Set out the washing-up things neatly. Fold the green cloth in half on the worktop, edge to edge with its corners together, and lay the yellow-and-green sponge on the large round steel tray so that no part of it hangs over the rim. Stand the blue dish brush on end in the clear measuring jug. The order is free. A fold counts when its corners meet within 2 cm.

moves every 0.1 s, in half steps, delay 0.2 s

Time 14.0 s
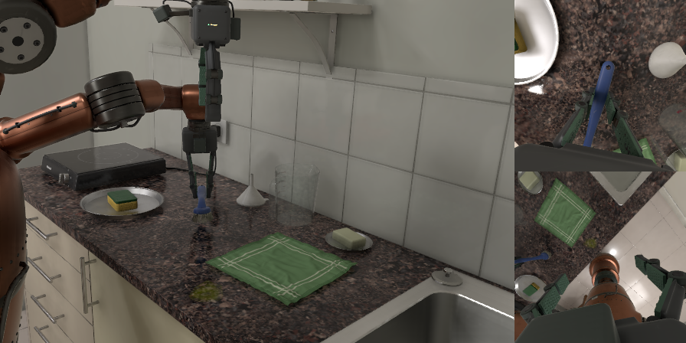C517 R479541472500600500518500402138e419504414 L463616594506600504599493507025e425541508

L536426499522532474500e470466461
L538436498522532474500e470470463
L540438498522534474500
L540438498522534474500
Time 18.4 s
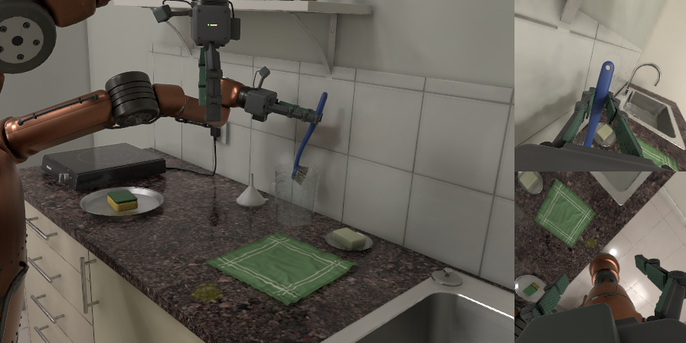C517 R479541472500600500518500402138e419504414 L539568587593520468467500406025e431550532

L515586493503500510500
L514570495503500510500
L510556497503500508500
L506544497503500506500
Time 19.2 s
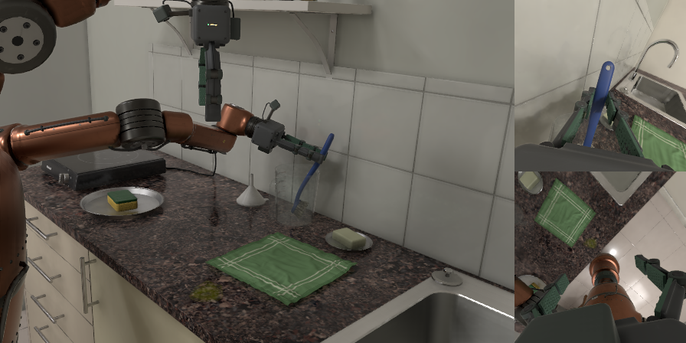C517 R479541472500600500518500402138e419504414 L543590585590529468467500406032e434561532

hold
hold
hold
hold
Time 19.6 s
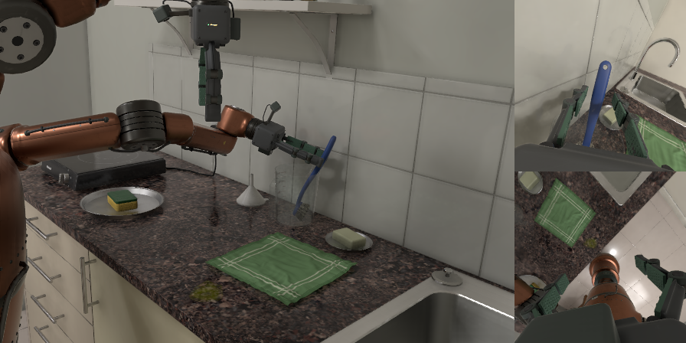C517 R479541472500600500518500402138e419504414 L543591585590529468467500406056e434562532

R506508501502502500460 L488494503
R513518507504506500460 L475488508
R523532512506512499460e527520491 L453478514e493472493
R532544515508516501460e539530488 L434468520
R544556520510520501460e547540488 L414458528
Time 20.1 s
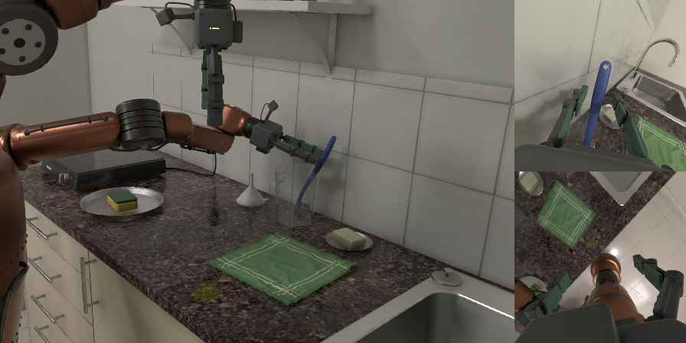C517 R481544473500600502515502401125e421505414 L540589586590529469467500406056e434560531

R552564523512522501460 L400454528502502504484
R557572527512524499460 L395454512505506512500
R559576529514526499460e550546493 L401458489512510521500
R561578528514528499460 L424470463517512529500
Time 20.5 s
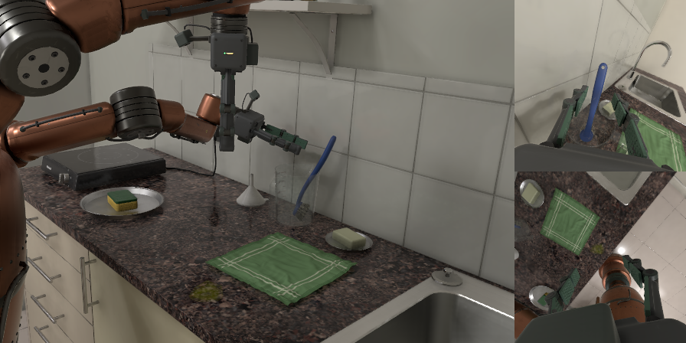C517 R489555477500600508502508400089e429512413 L524582590590531469467501406056e432552529

R563580528516528500460 L448484441521514534500
R565580528516528500500 L467498429522516538500
R563580530516528498500 L475504426522516538500
R563580530514528499500 L477512428522514538500e491494447
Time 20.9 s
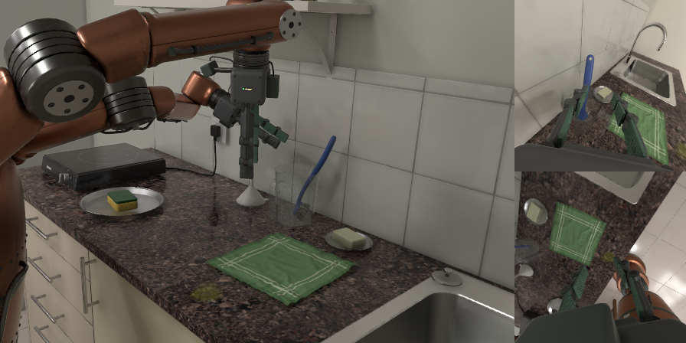C517 R500569482501599516486516402053e437521413 L513579582580551467459505409048e430547520

R563580530514528499500 L477520426522514538500
R563580530514528499500 L477532426524514538500
R563580530516528498500 L477542426524516538500
R563578530516528498500 L477554426522516536500
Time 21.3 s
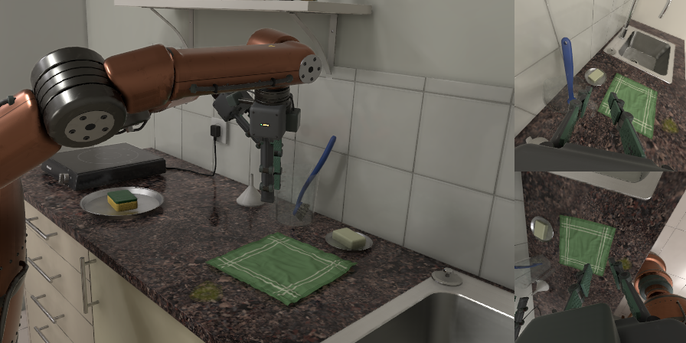C517 R511583488505597523470524408040e443529414 L509582569563571469451506413040e428547510

R563578530516528498500e530552515 L477566426522516536500
R563580530514528499500e526554520 L479578426522514536500
R565580530514528499500e526560522 L479590428522514538500
R561578528514526499500e526562522 L477596428522514538500e493534444
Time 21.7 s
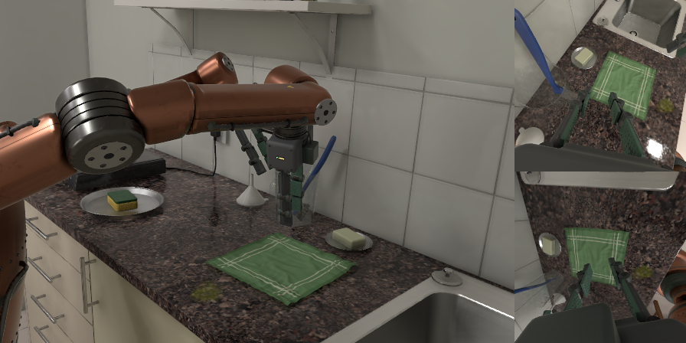C517 R522597493509595531455531417040e448539417 L505593557543587475442506419040e428553500

R559572527514526499500e524562522 L477598430522514536500e489524447
R551564525512522499500e518556522 L478588434519514532500e488526455
R544554522510520499500 L481578444517512529500e490532463
R534544517508516499500 L486560457514508523500
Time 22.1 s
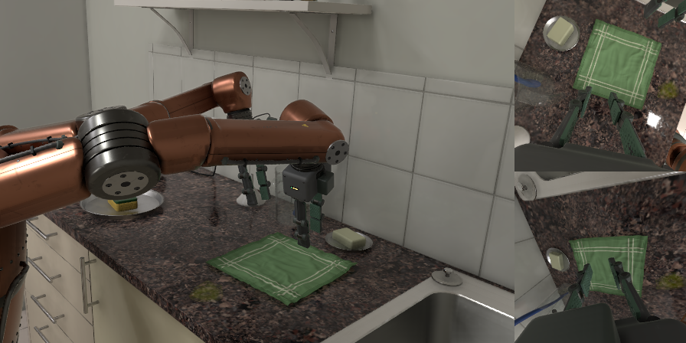C517 R533610498514592536443537427040e453550422 L502609544522596484434502425040e426559491

R525532512506512499500 L489544471509506515500
R515518507 L494522482
L495508492502502504500
hold
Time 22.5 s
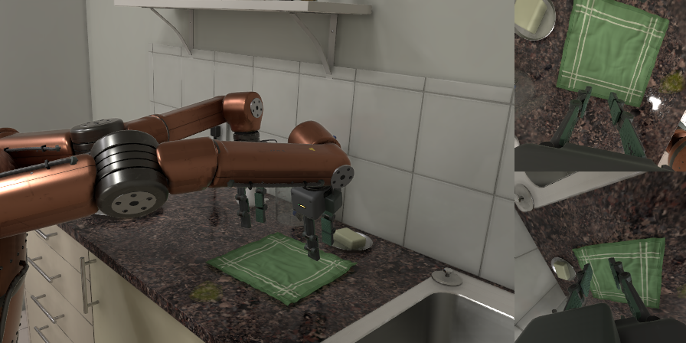C517 R538616500517591539437540433040e454557425 L500618538510599490431500428040e425563487

hold
hold
hold
hold
R498498500
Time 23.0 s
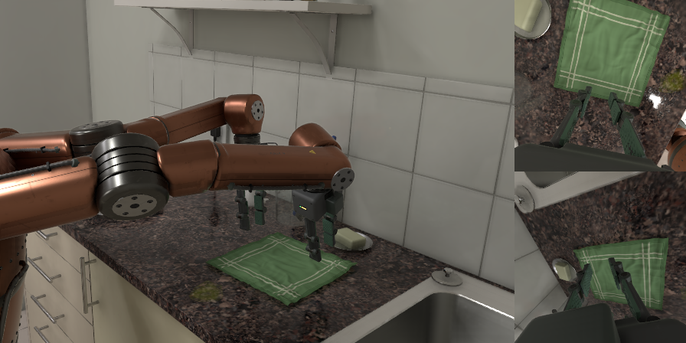C517 R538616500517591539437540434040e454557425 L500618538510599491431500428040e425564487

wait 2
R498508500 L498508500
R498522502 L498522500
R498544502 L498544500
R498558502 L498558502
R498562502 L496562502
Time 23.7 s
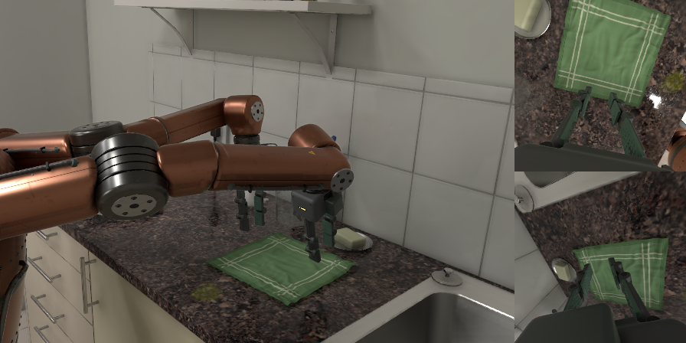C517 R538619500517591539437540434040e455558424 L499621538510599491431500428040e425565486

R498556502 L496558502
R498544500 L498546500
R496532498 L498536500
R489522491498506502500 L500520500500506500500
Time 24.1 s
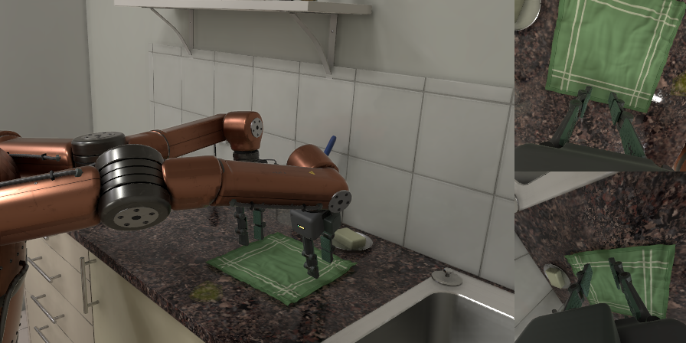C517 R538629501517591539437540434040e456562424 L499631538510599490431500428040e425571485

R482510484497514506500 L500508500500512500500
R471504475493522513500 L500502500500520500500
R465504469492526517500 L500502500500526500500
R459504468490530519500 L500502500500530500500
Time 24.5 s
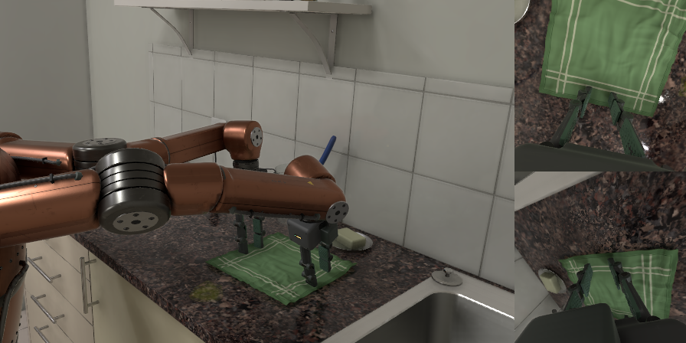C517 R536632499517591537433538436040e456560421 L499634538509599490428500431040e426572486

R453504466488532521500 L500502502500534500500
R448504465488536521500 L500502502500536500500
R445504467488536523500e493472485 L500502500498538500500
R443506471488536523500e495482484 L500502500498538500500
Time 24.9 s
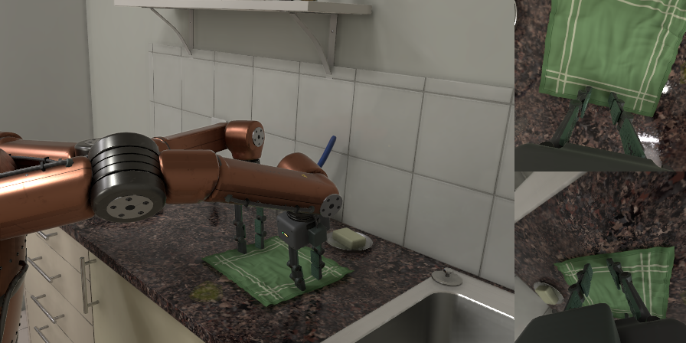C517 R529633493513595528419526448039e454553419 L499634538507599489416500445040e427572487

R443506475488534523500e497486490 L500502500500536500500e507492513
R446506479488532521500e496486498 L500502500500534500500
R448504485490530519500e496486498 L500502500500532500500
R455504488492526517500e499498492 L500502500500528500500
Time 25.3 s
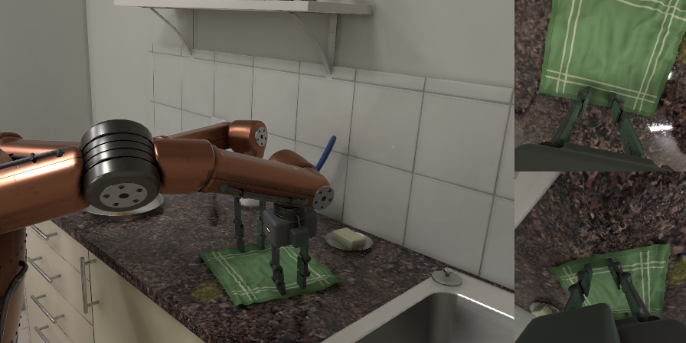C517 R519634488505598520407512466039e453550417 L499634538505599487406500465040e428571489

R463504489491522515500 L500502500500522500500
R477504494 L502502500500514500500
hold
hold
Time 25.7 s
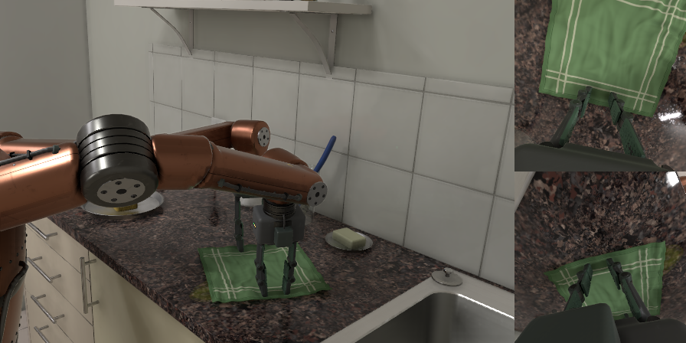C517 R512634486498599514402501480039e453549416 L500634538503599487402500480040e428571491

hold
hold
R500502500500500500490 L498502500500500500490
hold
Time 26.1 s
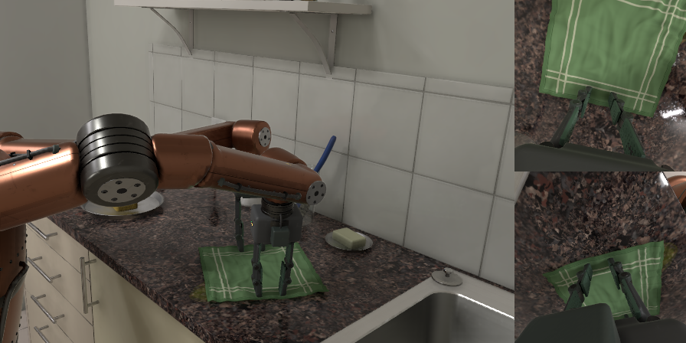C517 R511634486498599514402500482040e453549416 L500634538503599487402500482040e428571491

hold
hold
hold
hold
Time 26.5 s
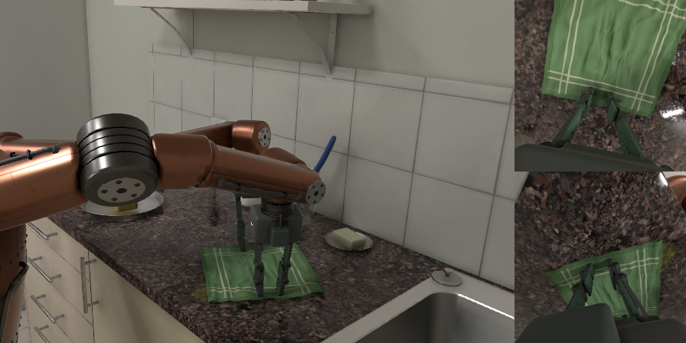C517 R511634486498599513402500482030e453549416 L500634538503599487402500482030e428571491

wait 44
R500502500500500500490 L500500500500500500490
R500504500500500500490 L500502500500500500490
R500504500500498500490 L500502500498500500490
R502502500500498500490
R502502500500498500505
R500502500500500500508
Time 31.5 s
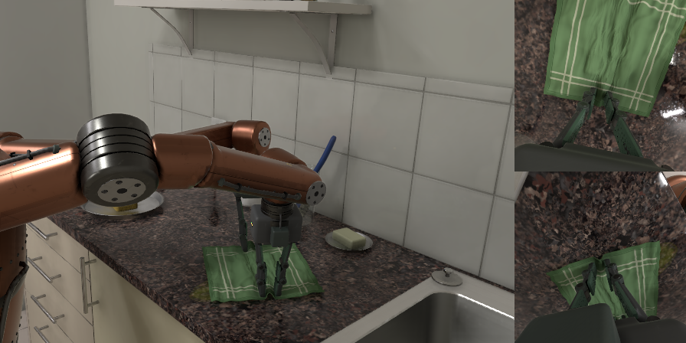C517 R510635486498599513402500482017e453549416 L500635538503599486402500482020e428571491

hold
R500502500
hold
hold
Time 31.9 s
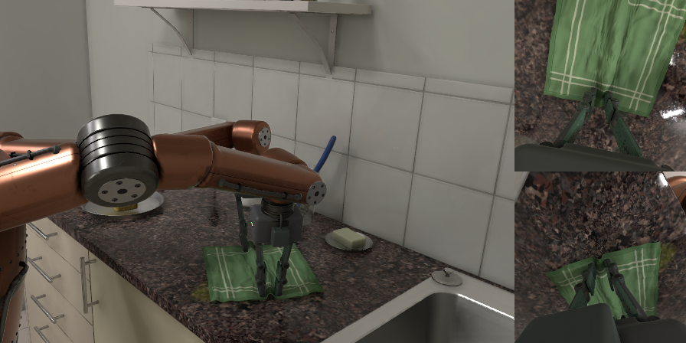C517 R511635486497599513402500482022e453549416 L500635538503599486402500482020e428571491

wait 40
R500502500502500500490 L500502500500498500490
R500504500 L500502500500498500490
hold
L498502500500500500493
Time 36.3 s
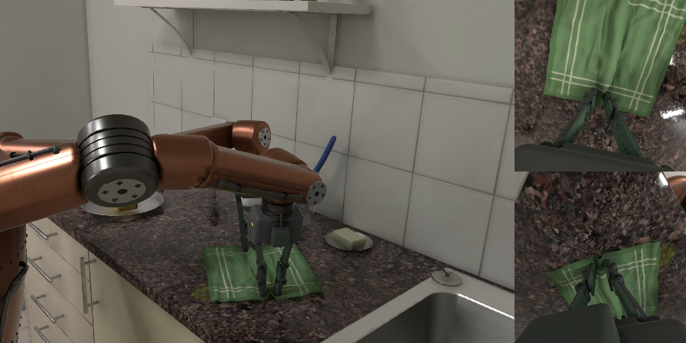C517 R511635486497599514402500482014e453549416 L500635538503599486402500482013e428571491

R500502500500500500494 L498500500500500500495
R500504500500500500494
L500500500
hold
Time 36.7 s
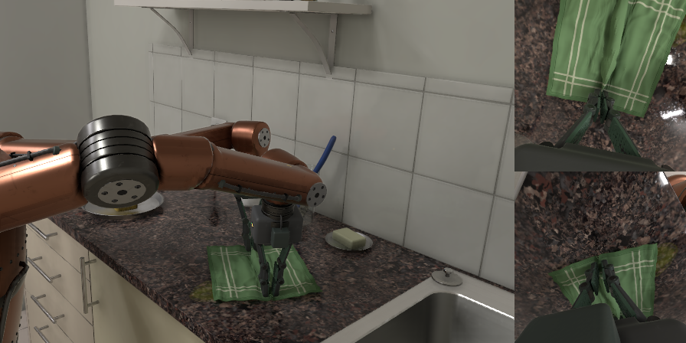C517 R511635486497599514402500482008e453549416 L499635538503599486402500482002e428571491

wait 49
L500502500
hold
hold
R504490502500498496500 L506490501502500498500
R510474503499498494500 L512474503502500496500
R523448506501500490500 L522448504503500490500
R531426507503500486500 L529426507503500486500
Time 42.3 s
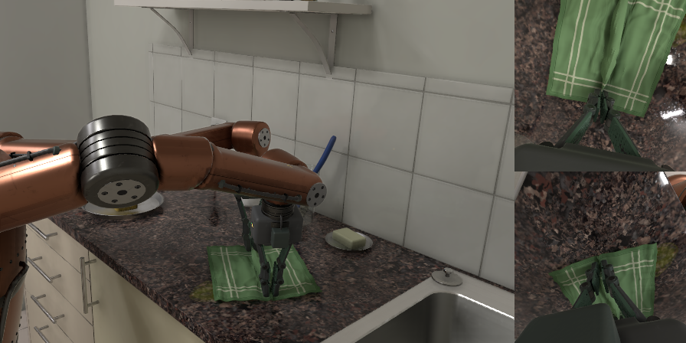C517 R511634486498599514402501482006e452548416 L500634538503599486402501482002e428570491

R537410509504500484500 L537412507504500482500
R541406508504500482500 L541406508504500482500
R545410510504500482500 L547412510504500482500
R549418511504500482500 L549416511504500482500
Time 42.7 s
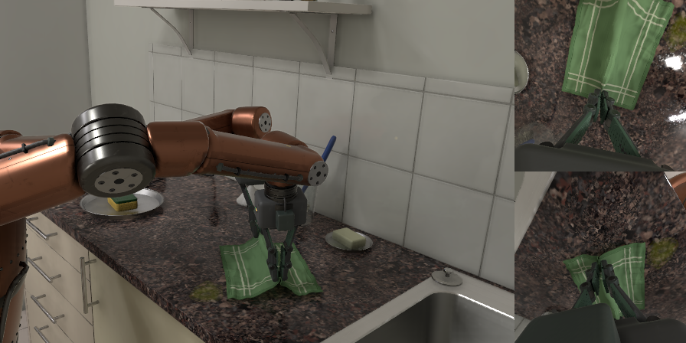C517 R516622487506599516402509482006e450543416 L505622540512599489402509482002e428565492

R553428513504500482500 L553426511502500482500
R551438511502500482500 L551438511502500482500
R531460505502500482500e488476501 L531460505502502482500
R502484500504500482500 L500484500504500482500
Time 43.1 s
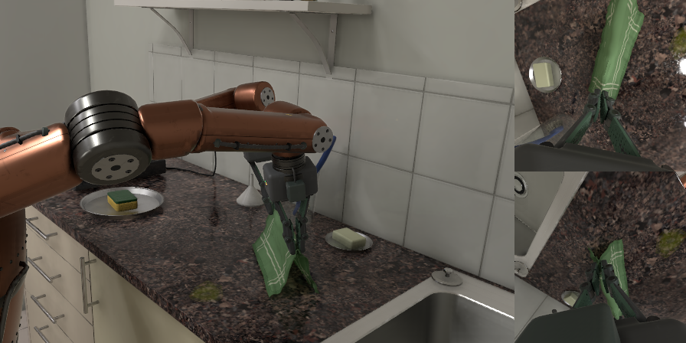C517 R525608489517597518404520482006e449541419 L514608541522597491404520482002e428560496

R467512493504500484500 L467512493504500484500
R445530487503500488500 L445532487503500488500e466518419
R432546486503500492500 L436548486503500490500
R433554488501500494500 L433556488501500492500
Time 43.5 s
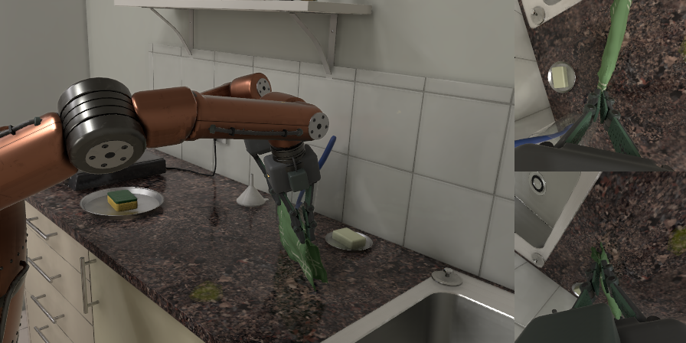C517 R525606489527594520406530483006e446534413 L514606541532595492406530483002e425561488

R432560486501500494500 L433560488501500494500e464520433
R434562486501500494500 L434562486501500494500e456478440
R439564488501500494500e491492469 L441564488503500494500e453448452
R443564487501500494500e496498476 L443564487503500494500e456440462
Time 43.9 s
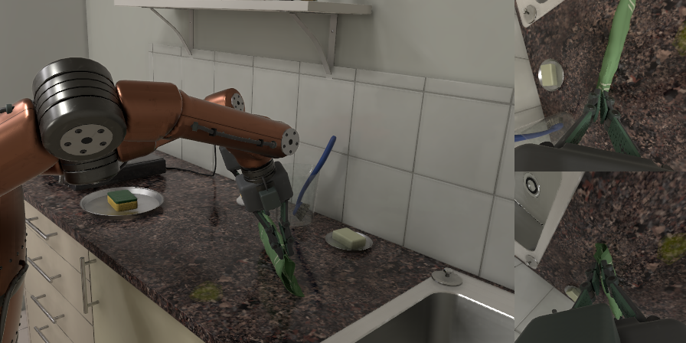C517 R514616487532593521408535483006e442528406 L503616539537593493408535483002e418563475

R449560491501500494500e502504482 L449564489e464454475
R457558492502500496500e505508487 L457560490502500498500e474470482
R467550495502500496500e505510493 L467552493502500498500e483482488
R475542494e504506502 L473542494e489490491
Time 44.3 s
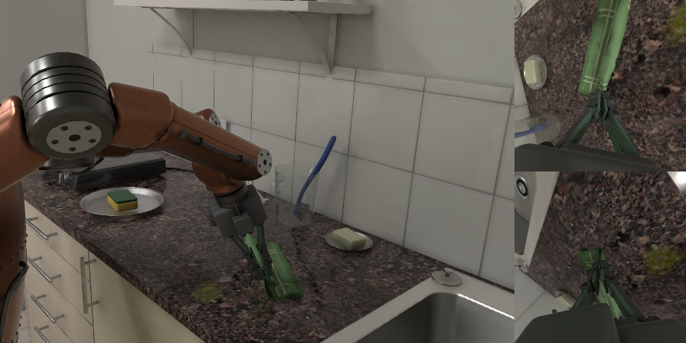C517 R504627485536591522410539483006e442528402 L493627537541591494410539484002e412555470

R485526495 L486526497e493494495
R492512499
hold
hold
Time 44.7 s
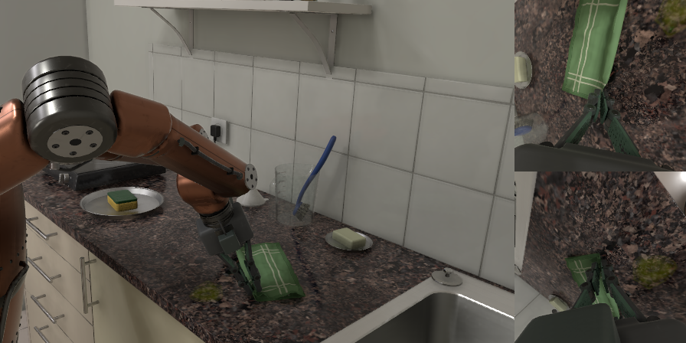C517 R500633484537590522410541484006e442529402 L489634536542591495410540484002e410554469

hold
R500498500500500500510 L498498500500500498513
hold
R500500500
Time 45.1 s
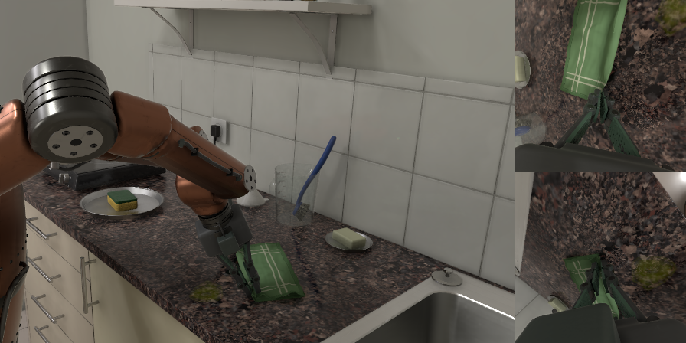C517 R500634484537590522410541484006e442529402 L489634536541591495410540484002e410554469

hold
hold
hold
hold
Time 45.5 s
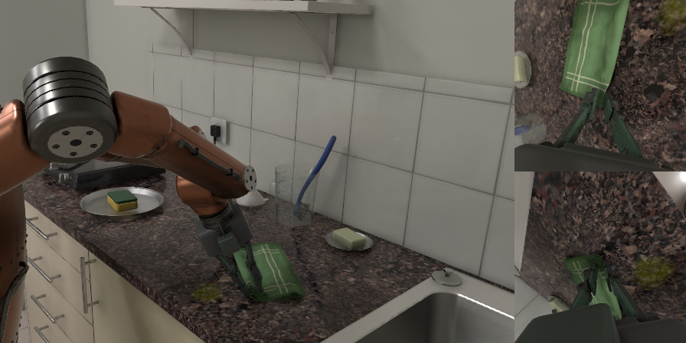C517 R500634484537590522410541484016e443529402 L489634536542591495410541484015e410554469

hold
R498498500 L498498498
R490494499 L490494497
R480486496 L480488496e487486491
R467470493 L469472495e479470490
R463452491500500500524 L461452494500500500524e471458489
R469428493 L469426495e469450493
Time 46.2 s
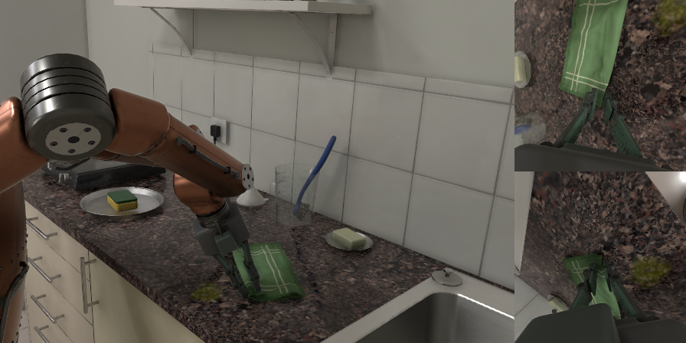C517 R498632483537590522410541484016e441527401 L486632536542591495410541484015e408552467

R483408492500500500540 L480408502500500502540
R496396482500500500540 L491396515500500502540
R503396470498500500540 L493396529500500502540
R506410461498500500540 L492410541498500500540
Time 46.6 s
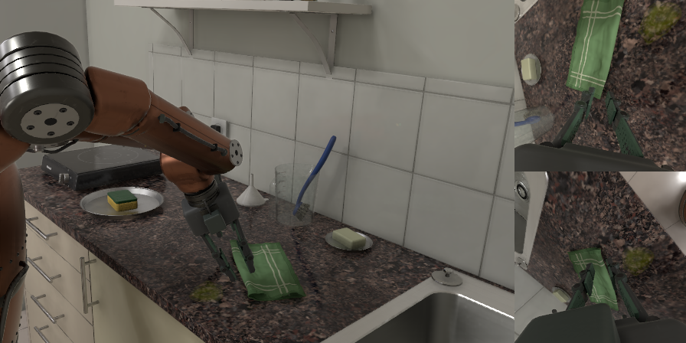C517 R494617481537590522410541484038e435521395 L482618536542591495410541484036e403543466

R508426457500500502533e473486452 L490426543498500500535e499450536
R507448463 L492448539e501460532
R506464473500500500500 L495464529e500472522
R502482484 L498480516
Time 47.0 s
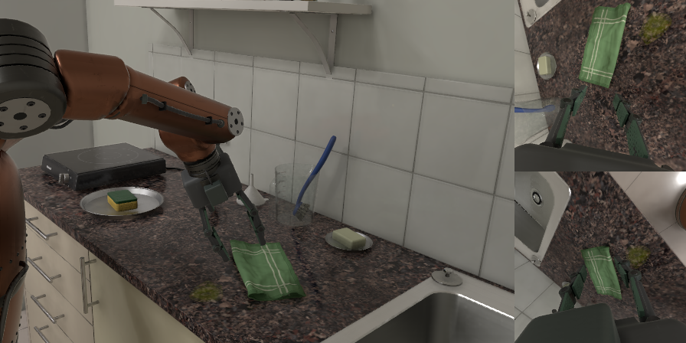C517 R495603475537590522410541484074e431518387 L481604542542591494410541484072e403535472

hold
hold
R500498500
hold
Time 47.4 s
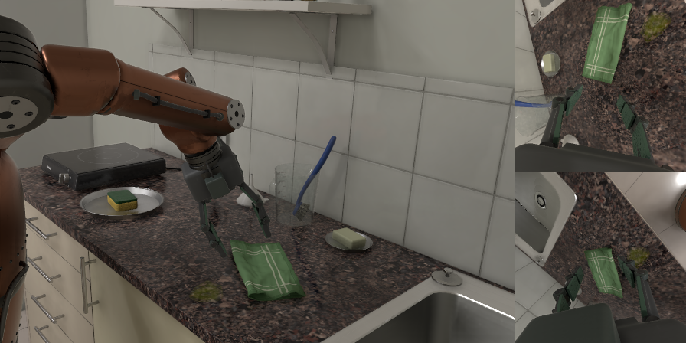C517 R495601473537590522410541484080e430518385 L481601545542591494410540484080e403533474

L498498500
hold
hold
hold
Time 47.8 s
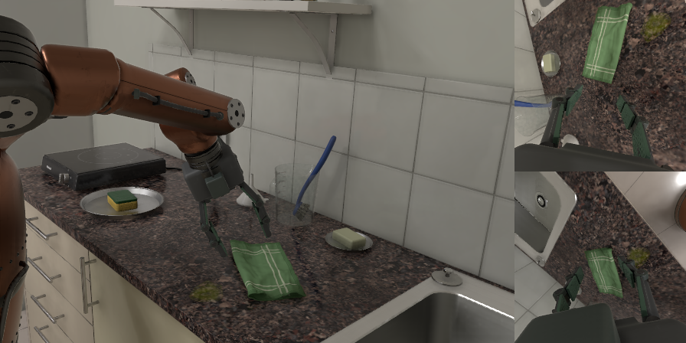C517 R495601473537590522410541484080e430517385 L481601545542591494410540484080e403533474

hold
hold
hold
hold
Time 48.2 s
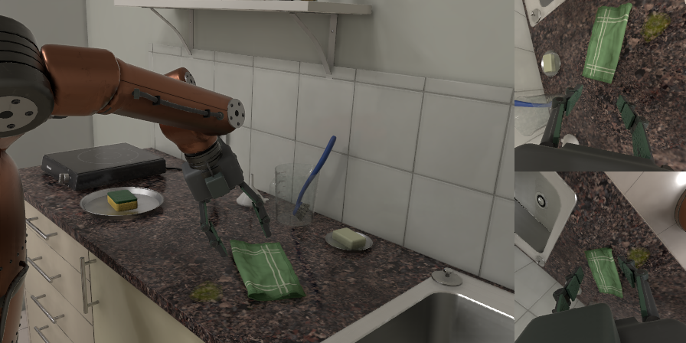C517 R495601473537590522410541484080e429517385 L481601545542591494410540484080e403533474

done
